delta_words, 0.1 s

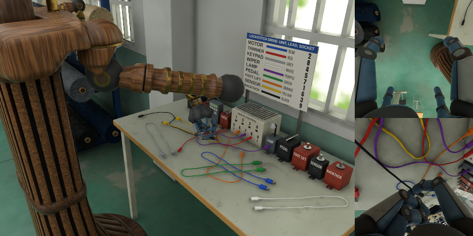R 148 776 1297, 34 85 -40, 56 -53 -64, 0, tips 0 33 124, 9 -1 163, 0 -29 68, -9 -1 163. L -582 479 1861, 0 100 0, 99 0 -14, 195, tips 0 110 179, 110 0 179, 0 -110 179, -110 0 179. Base. Camera 1640, -1 45 89, 100 2 0

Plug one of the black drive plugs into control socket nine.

R right 32 up 11 near 9 tipaway 1 ccw 10 tipleft 1t500502497i487500490m501510479r513500489 L up 1 near 1
